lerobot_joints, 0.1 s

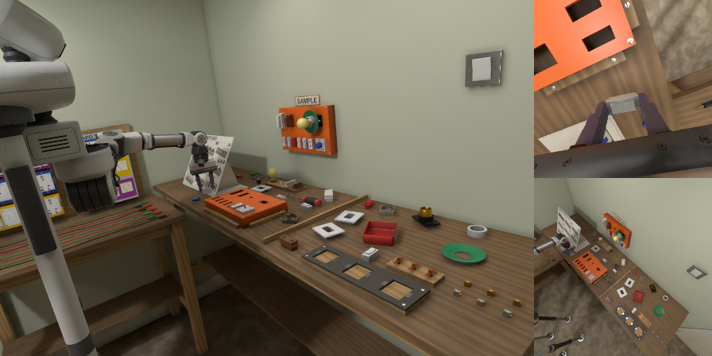R joints -74 102 103 73 75 81 -74, 729 384 74, 1 1 -100, -97 23 -1, 45. Torso joints 646. Base. Camera 132 -922 465, 56 78 -26, 79 -60 -13
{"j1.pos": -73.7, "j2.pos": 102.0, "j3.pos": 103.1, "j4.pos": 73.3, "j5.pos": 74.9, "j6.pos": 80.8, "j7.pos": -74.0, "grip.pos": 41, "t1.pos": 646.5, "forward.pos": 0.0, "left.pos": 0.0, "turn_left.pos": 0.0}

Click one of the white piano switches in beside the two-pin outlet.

{"j1.pos": -74.7, "j2.pos": 105.3, "j3.pos": 100.9, "j4.pos": 82.6, "j5.pos": 73.4, "j6.pos": 81.6, "j7.pos": -83.0, "grip.pos": 30, "t1.pos": 646.1, "forward.pos": 0.0, "left.pos": 0.0, "turn_left.pos": 0.0}
